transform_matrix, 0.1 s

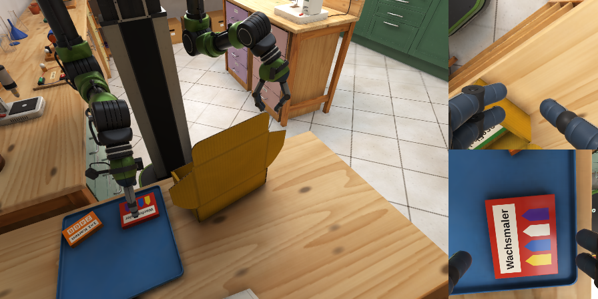R 518 -175 861, -2 -13 -99, -100 0 2, 92, tips 0 -55 145, 12 54 146, -12 54 146. L 428 312 958, 13 -11 -98, 65 76 0, 29, tips 0 23 145, 12 -23 147, -12 -23 147. Base. Camera 994 -71 1407, -68 26 -69, 39 92 -5
right matrix: 0.001 -1.000 -0.018 0.518 -0.992 0.002 -0.125 -0.175 0.125 0.018 -0.992 0.861; gripper: 0.092; thumb: 0.000 -0.055 0.145; index: 0.012 0.054 0.146; middle: -0.012 0.054 0.146
left matrix: -0.748 0.650 0.134 0.428 0.640 0.760 -0.115 0.312 -0.176 0.000 -0.984 0.958; gripper: 0.029; thumb: 0.000 0.023 0.145; index: 0.012 -0.023 0.147; middle: -0.012 -0.023 0.147
base: 0.000 0.000 0.000

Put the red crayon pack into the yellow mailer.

right matrix: 0.001 -1.000 -0.018 0.517 -0.992 0.002 -0.125 -0.175 0.125 0.017 -0.992 0.852; gripper: 0.094; thumb: 0.000 -0.056 0.145; index: 0.012 0.055 0.146; middle: -0.012 0.055 0.146
left gripper: 0.030; thumb: 0.000 0.024 0.145; middle: -0.012 -0.022 0.147
